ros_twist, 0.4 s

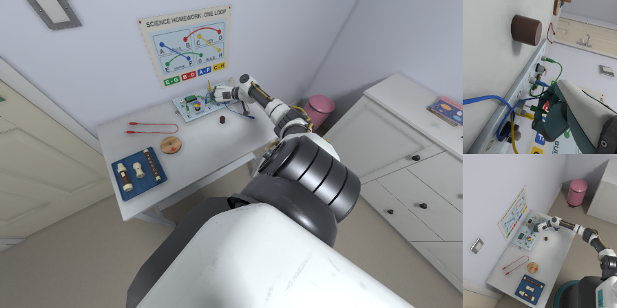R 550 -592 61, 80 -40 -44, 44 90 0, 1, tips 18 33 108, 19 53 110, 7 45 62, -10 43 56, -22 42 51. Base. Head -52 57. Camera 76 -61 639, 26 -43 -87, -78 -62 7

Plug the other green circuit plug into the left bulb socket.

twist: {linear: {x: 0.001, y: 0.000, z: -0.020}, angular: {x: 0.00, y: 0.00, z: 0.00}}
gripper: {position: 0.000}
thumb: {thumb_x: 0.000, thumb_y: 0.000, thumb_z: 0.000}
index: {index_x: 0.000, index_y: 0.000, index_z: 0.000}
middle: {middle_x: 0.000, middle_y: 0.000, middle_z: 0.003}
ring: {ring_x: 0.000, ring_y: 0.000, ring_z: 0.000}
little: {little_x: 0.000, little_y: 0.000, little_z: 0.000}
cmd_vel: {linear: {x: 0.000, y: 0.000}, angular: {z: 0.000}}
head: {pan: 0.00, tilt: 0.00}
